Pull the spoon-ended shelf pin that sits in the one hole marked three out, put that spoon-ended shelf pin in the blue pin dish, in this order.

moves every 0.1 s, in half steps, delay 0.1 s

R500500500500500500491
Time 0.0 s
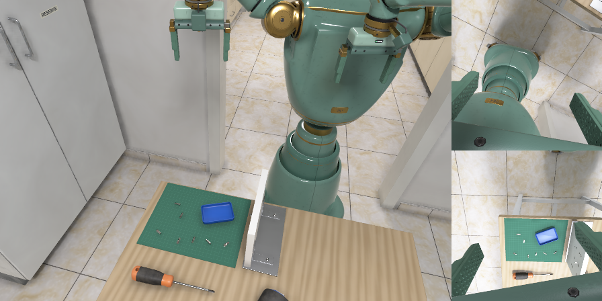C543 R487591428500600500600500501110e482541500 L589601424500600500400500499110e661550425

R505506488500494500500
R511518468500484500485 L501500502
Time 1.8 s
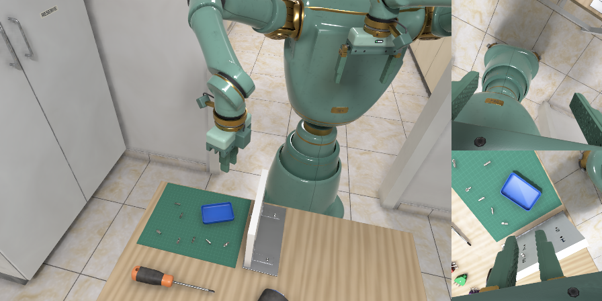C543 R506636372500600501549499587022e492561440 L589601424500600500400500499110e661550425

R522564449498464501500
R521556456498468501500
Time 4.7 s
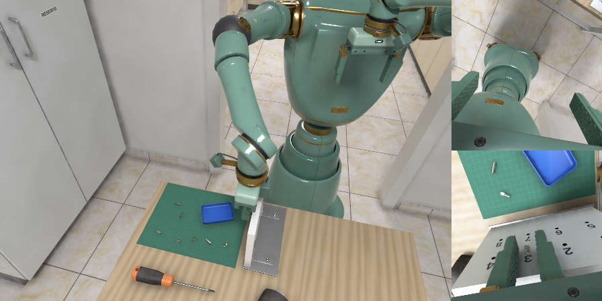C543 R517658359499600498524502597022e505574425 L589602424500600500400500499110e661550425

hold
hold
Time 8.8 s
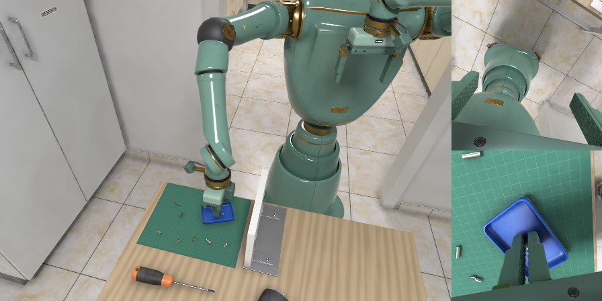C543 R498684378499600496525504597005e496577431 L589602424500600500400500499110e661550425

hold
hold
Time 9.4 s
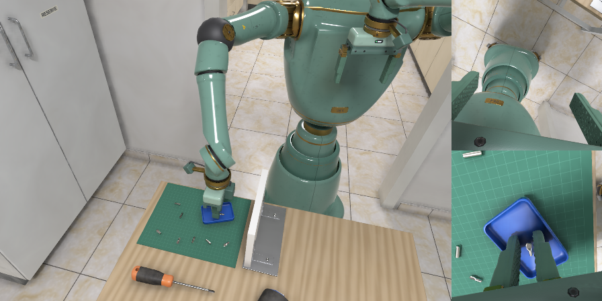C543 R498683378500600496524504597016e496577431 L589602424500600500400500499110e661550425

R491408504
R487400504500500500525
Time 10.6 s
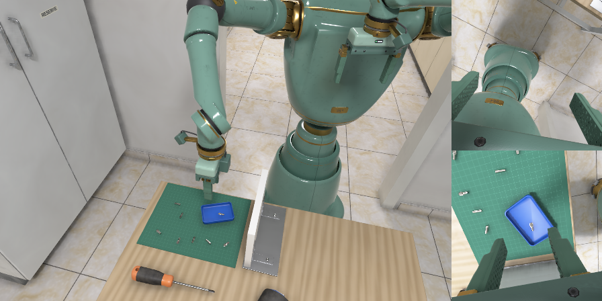C543 R494659379499600496524504597050e489564441 L589602424500600500400500499110e661550425

hold
hold
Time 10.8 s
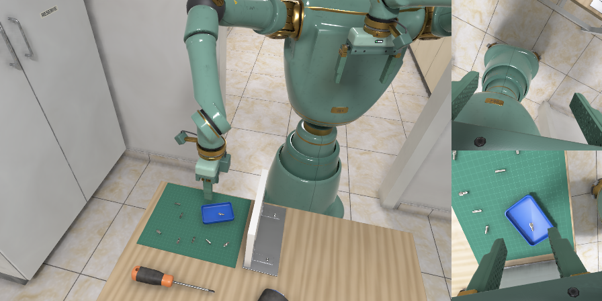C543 R494659379499600496524504597050e490564441 L589602424500600500400500499110e661550425

hold
hold
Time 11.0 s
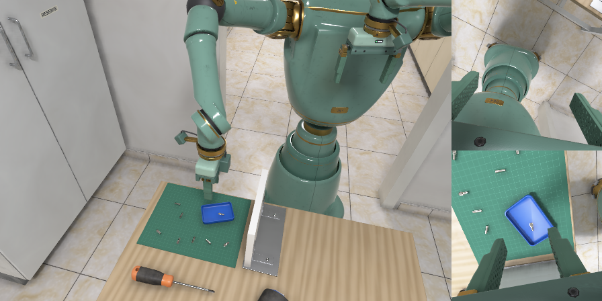C543 R494659379499600496524504597050e490564441 L589602424500600500400500499110e661550425

done
